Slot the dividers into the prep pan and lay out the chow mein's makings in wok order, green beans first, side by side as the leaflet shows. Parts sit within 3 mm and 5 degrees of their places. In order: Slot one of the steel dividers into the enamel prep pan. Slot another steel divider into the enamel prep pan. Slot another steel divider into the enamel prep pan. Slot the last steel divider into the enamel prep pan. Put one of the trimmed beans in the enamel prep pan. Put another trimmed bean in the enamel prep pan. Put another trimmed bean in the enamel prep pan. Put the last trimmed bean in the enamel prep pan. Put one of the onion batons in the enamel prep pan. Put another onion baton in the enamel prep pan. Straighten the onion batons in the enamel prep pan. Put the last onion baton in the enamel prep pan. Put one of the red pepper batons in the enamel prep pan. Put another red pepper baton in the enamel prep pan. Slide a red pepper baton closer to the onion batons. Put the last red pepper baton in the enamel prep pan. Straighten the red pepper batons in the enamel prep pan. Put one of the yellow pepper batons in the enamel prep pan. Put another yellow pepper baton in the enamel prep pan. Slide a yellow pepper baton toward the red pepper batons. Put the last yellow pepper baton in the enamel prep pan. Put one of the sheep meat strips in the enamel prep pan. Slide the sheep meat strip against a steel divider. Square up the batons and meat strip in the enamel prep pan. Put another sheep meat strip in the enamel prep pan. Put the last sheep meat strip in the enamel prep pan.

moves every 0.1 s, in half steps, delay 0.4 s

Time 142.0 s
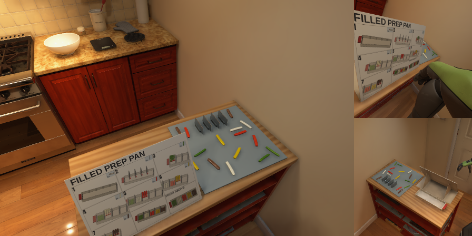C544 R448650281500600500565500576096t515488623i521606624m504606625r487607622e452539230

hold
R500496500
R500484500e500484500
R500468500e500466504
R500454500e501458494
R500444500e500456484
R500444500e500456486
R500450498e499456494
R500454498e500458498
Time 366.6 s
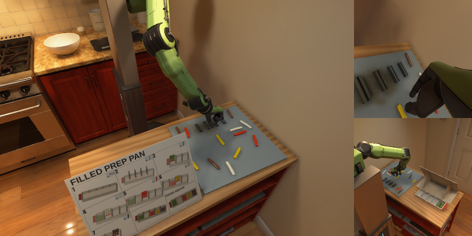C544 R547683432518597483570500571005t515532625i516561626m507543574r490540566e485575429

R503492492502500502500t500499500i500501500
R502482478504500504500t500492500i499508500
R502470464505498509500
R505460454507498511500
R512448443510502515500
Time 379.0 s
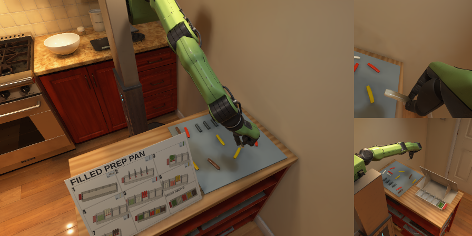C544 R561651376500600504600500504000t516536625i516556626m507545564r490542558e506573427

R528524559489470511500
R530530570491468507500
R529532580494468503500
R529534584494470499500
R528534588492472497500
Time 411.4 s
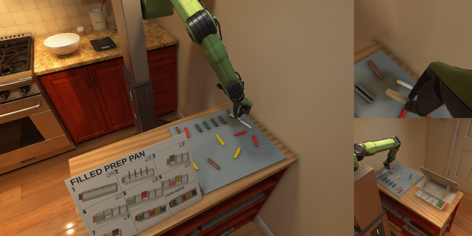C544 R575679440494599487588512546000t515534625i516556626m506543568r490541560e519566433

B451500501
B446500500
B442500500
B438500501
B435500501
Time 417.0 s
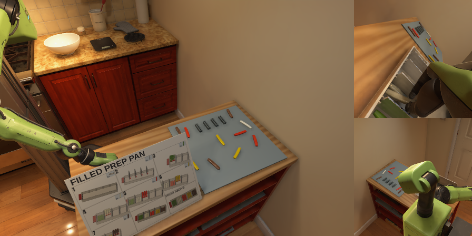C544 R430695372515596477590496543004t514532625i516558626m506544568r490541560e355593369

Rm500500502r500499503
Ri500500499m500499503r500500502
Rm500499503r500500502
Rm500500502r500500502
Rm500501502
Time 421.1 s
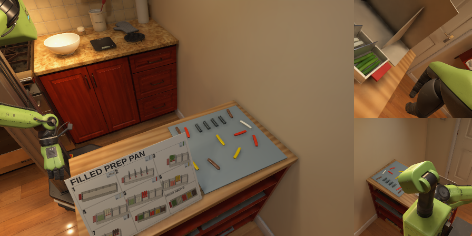C544 R379684363484597484542492410004t515533624i516560625m506544574r490540566e341581363

R478500498499514494500
R486500498498510496500
R492500499
hold
hold
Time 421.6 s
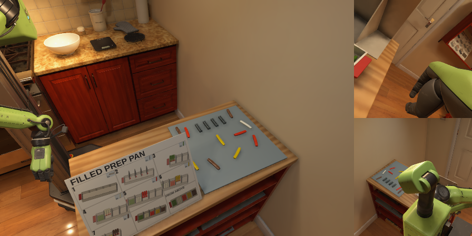C544 R370684362489598485521488403004t515533624i516560625m506544574r490540566e335582364

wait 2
B500500501
B500500510
B500500526
R502500502 B500500543
R504500502 B500500555
B500500562
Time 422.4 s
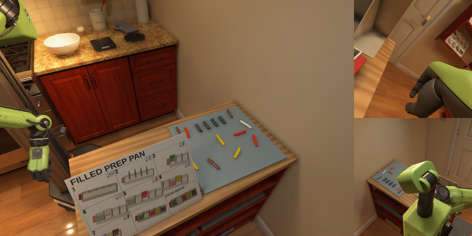C544 R369684362489598485519487403004t515533624i516560625m506544574r490540566e336582365

R502500502 B500500562
B500500556
B500500544
B500500528
R496500498 B500500511
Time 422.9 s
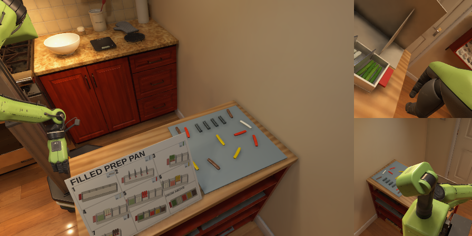C544 R390684374492598483537487408004t515533624i516560625m506544574r490540566e357583371

hold
hold
hold
hold
hold
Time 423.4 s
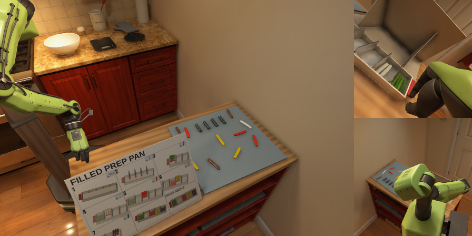C544 R400684384494598482547487413004t515533624i516560625m506544574r490540566e366583376

Rt506502501i499507501m500500502
Rt530515496i500529501m499500516r500499509
Rt547532483i503557491m497531547r498511537
Rt544548467i509566479m495584542r495554553
Rt519554457i509551475m497604512r493597528
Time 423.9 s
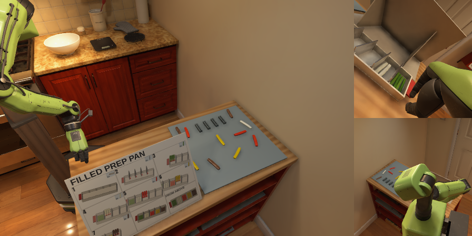C544 R400684383494598482547487413004t515533624i516560625m506544574r490540566e366582376

Rt492545462i509529479m501577485r494594494
Rt490523481i504508493r498548484
Rt493507495m502508492r500511492
Rt497495507i502493507m501474515r501489508
Rt492487515i502481515m500418513r503442516
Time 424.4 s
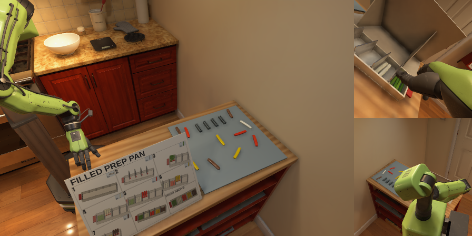C544 R400684383494598482547487413031t569588586i523635606m502633618r484611620e366583376

Rt483481517i502476517m501394474r506405487
Rt478482512i502482511m501422445r506415448
Rt482490505i501489506m501469449r504457440
Ri500493503r501493464
Rt498497500m500500493
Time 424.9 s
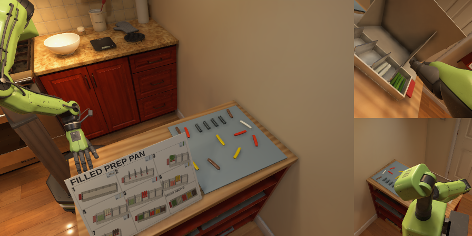C544 R400684383494598482547487413002t553594586i528628612m504594626r485603620e366582376

Rt500497501m500501495r500500497
R500506498t500497501m500501496
R500518496502502500500
R500534496504504502500m500500499
R501548494504506504500
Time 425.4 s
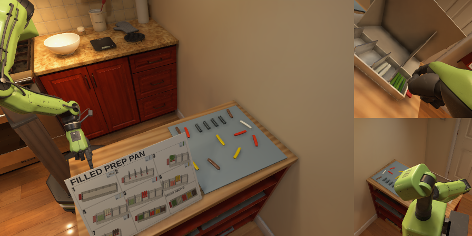C544 R400684383494598482547487413000t533580594i529610622m505539568r490537560e366582376

R503554494501504506500
R502550498501504506500
R500540502499502506500
R500530502499502506500
R500518502
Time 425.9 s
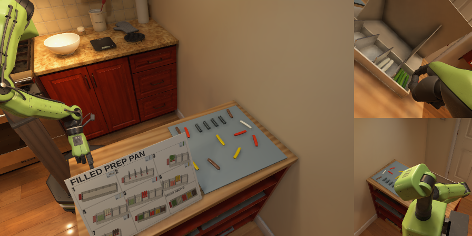C544 R400693382491598484545490411000t533578595i529610622m505540564r490537559e361592380

hold
hold
R500502498
R500502496
hold
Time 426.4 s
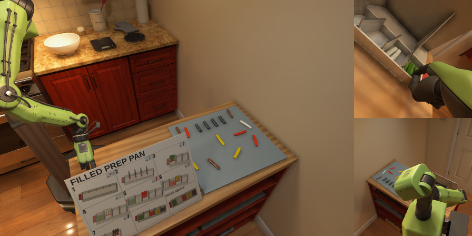C544 R400702382486598485543492410000t533578595i528610621m505540564r490537559e359599384

R498500498
Ri501499500
R498502500
hold
hold
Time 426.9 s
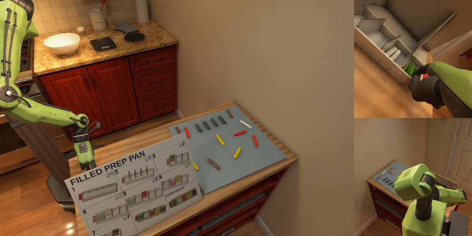C544 R400702382487598484544492410000t533578595i528610621m505540564r490537559e359598384

R500498500
R500494500
R498490500502500498500
R498482502502500496500i499500500
R498474502500498496500
R498468500501498494500
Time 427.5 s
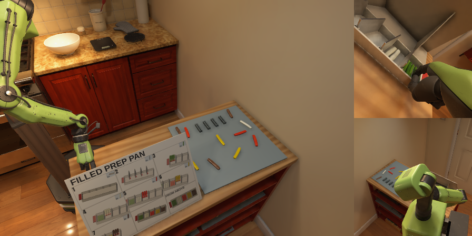C544 R400701382487598484544491410000t533578595i529609621m505540564r490537559e360598383

R496464498501498494500
R496464500501500494500
R498478500502500496500
hold
R500500500500500500500
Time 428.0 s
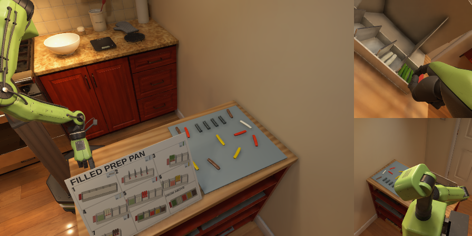C544 R400695382491599485544491411000t533578595i528609621m505540564r490537559e362590379

hold
R500498502
R502488502498500498500
R508478503496498498500
R523472511496496496500
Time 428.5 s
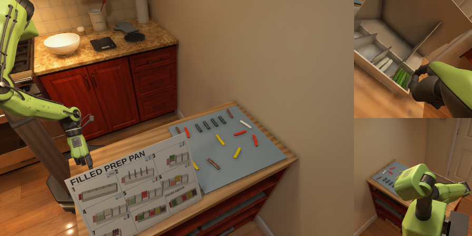C544 R400691381494599486544490411000t533578595i528609621m505540564r490537559e363586377

R538474522495496493500
R555484530495498491500
R564492535495500491500
R559496533497500494500
R547498525496500496500
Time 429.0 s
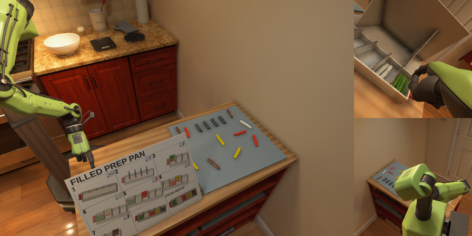C544 R405685384498599483546486412000t533578595i528609621m505540564r490537559e368584377

R536498518498500496500
R525496513
R511498505500500498500
hold
R500498500
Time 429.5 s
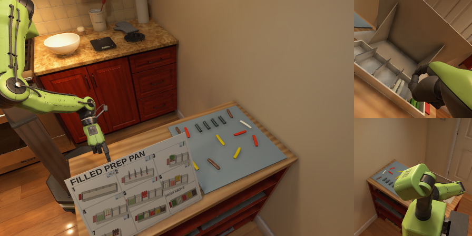C544 R419684392503598480545481413000t533578595i528609621m505540564r490537559e372592381

hold
hold
hold
R500512500502502500500
R500528498504502502500
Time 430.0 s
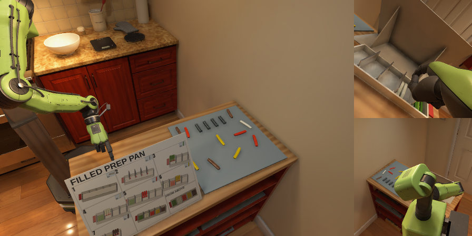C544 R421684392504598480545480413000t533578595i528609621m505540564r490537559e373592382

R502544498503504506500
R502556500503504508500
R502558500503504510500
R502550500501504510500
R500538502501502508500
R498526502501500506500
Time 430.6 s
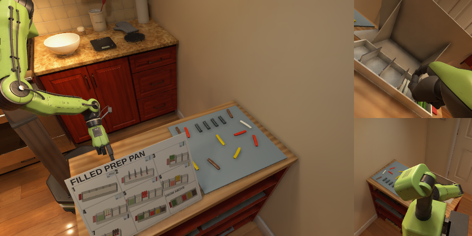C544 R421691392500598482543484411000t533578595i528609621m505540564r490537559e370600386

R498514502
hold
hold
R502502498
R502502496i501499501
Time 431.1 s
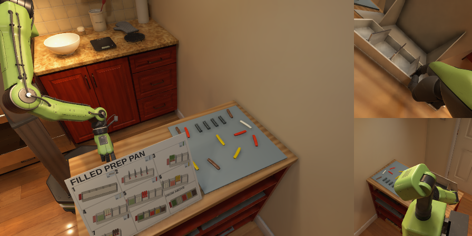C544 R420702392492598484543489410000t533578595i528610621m505540564r490537559e368608392

hold
R500502498
hold
Ri501500500
hold
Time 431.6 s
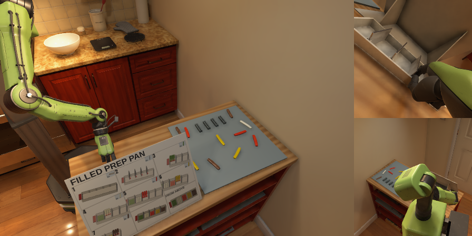C544 R421702392492598483543488410000t533578595i529610621m505540564r490537559e369607392

Ri500501499
R498500502
R498496502500500498500i500500499
R498490500i500499500
R498484500500500496500
R498474502501498494500
R498468500501498492500
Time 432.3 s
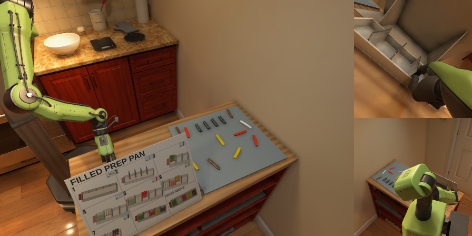C544 R421702392493598483543488410000t533578595i529611621m505540564r490537559e369607391

R498466500501498492500
R496466500501498492500
R498478500
R500494500500500498500
hold
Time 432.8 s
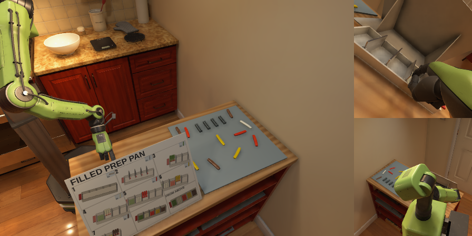C544 R421696392498599484543486411000t533578595i529610621m505540564r490537559e369600386

hold
R500486500498500498500
R498472498496498496500
R492462497499496494500
R489460495503494492500
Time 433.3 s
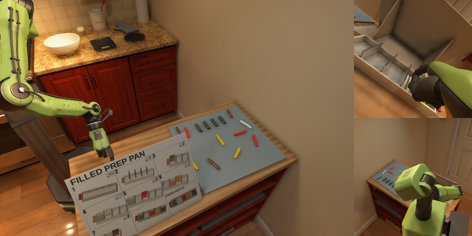C544 R421692392502599484543485411000t533578595i529610621m505540564r490537559e370598384

R485476494507494495500
R485496494506498499500
R488502497504500500500
hold
hold
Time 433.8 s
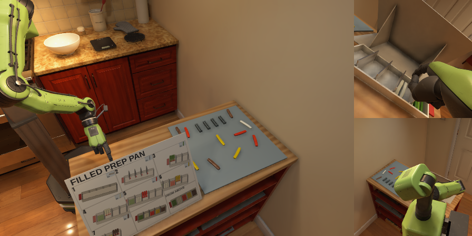C544 R419684391507599485545483412000t533578595i529610621m505540564r490537559e373589380

hold
hold
R500512498502500502500
R502526498
R502542500503502506500
R502556498503504508500
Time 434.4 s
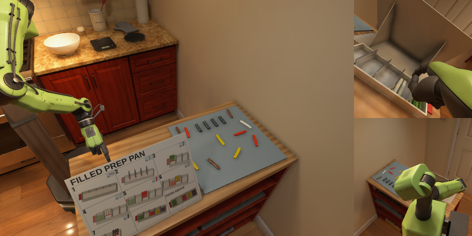C544 R417684390507599487546485412000t533578595i529610621m505540564r490537559e373586378

R502556500501504510500
R500550502499502510500
R500538502501502508500
R500526502
R500512500500500502500
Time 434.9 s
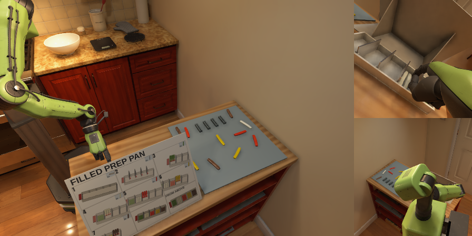C544 R417696390501599489544490411000t533578595i529610621m505540564r490537559e368597384

Ri499499501
hold
hold
hold
R498504500
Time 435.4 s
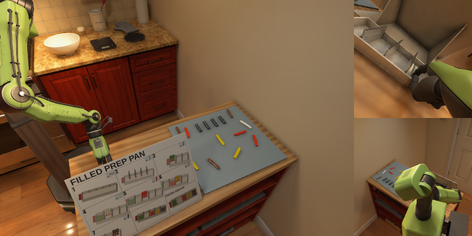C544 R417702390496599489544492411000t533578595i529610621m505540564r490537559e366603388

hold
Ri501500500
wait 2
R496502500
R492502499
R490504499500500502500
R490504499i499500500
R490502499
R490502499
